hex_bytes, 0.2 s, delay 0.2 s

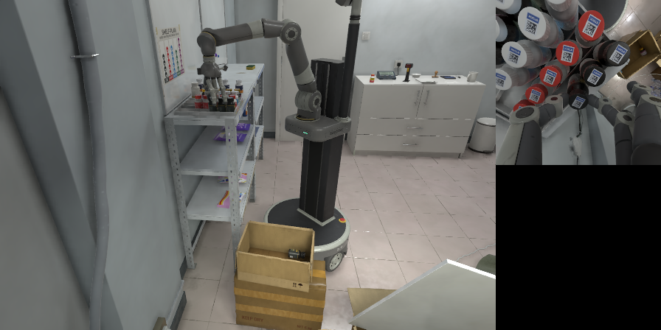R -199 393 1550, -2 100 0, 52 1 -85, 29, tips 0 -27 176, 30 95 176, 0 25 178, -30 95 176. Base. Camera 1577, -1 46 89, 100 3 0

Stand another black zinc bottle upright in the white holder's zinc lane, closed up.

80D7FB806800800800E84800800800800800800800800800800800800800800800
